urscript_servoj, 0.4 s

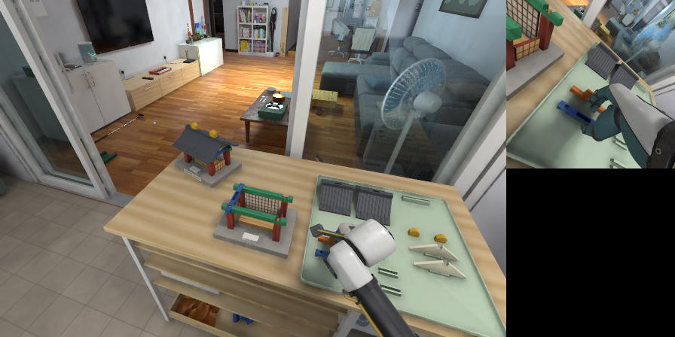R joints -5 30 125 4 -88 45, 397 -376 43, 0 0 -100, 84 -54 1, 28, tips 15 25 125, 24 69 125, 6 68 126, -10 40 66, -21 39 60. Torso joints 354. Base. Camera 91 -29 630, 77 -22 -60, -27 -96 1
servoj([-0.0861, 0.5223, 2.1762, 0.0768, -1.5307, 0.7907])
rq_move(179)
set_thumb([0.015, 0.025, 0.125])
set_index([0.024, 0.069, 0.125])
set_middle([0.006, 0.068, 0.126])
set_ring([-0.010, 0.040, 0.066])
set_little([-0.021, 0.039, 0.060])
set_torso([0.354])
set_base([0.000, 0.000, 0.0000])

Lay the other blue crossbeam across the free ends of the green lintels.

servoj([-0.0857, 0.5085, 2.1591, 0.0658, -1.5147, 0.7816])
rq_move(182)
set_thumb([0.015, 0.026, 0.125])
set_index([0.024, 0.068, 0.125])
set_middle([0.006, 0.067, 0.126])
set_little([-0.021, 0.039, 0.059])
set_base([0.000, 0.000, 0.0001])
